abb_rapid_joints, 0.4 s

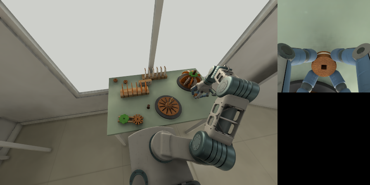R joints 111 -74 47 73 0 60 -84, 388 -446 54, 0 0 -100, 68 74 0, 39, tips 0 -29 157, 30 0 157, 0 28 157, -28 0 157. Torso joints 581. Base. Camera 13 149 724, 59 -11 -80, -18 -98 0
MoveAbsJ [110.6,-73.7,46.7,72.9,0.1,60.4,-84.5], vmax, fine, tool0;
g_MoveTo 38.7;
Set_thumb [0.0,-29.3,156.7];
Set_index [29.7,0.0,157.1];
Set_middle [0.0,28.4,157.4];
Set_ring [-27.6,0.0,157.4];
Set_torso [580.5];
Set_base [0.0,0.0,0.0];

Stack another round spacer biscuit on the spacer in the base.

MoveAbsJ [115.7,-86.5,32.7,83.3,0.1,64.0,-76.8], vmax, fine, tool0;
g_MoveTo 23.8;
Set_thumb [0.0,-21.4,153.4];
Set_index [14.7,0.0,151.1];
Set_middle [0.0,13.4,150.3];
Set_ring [-11.6,0.0,150.4];
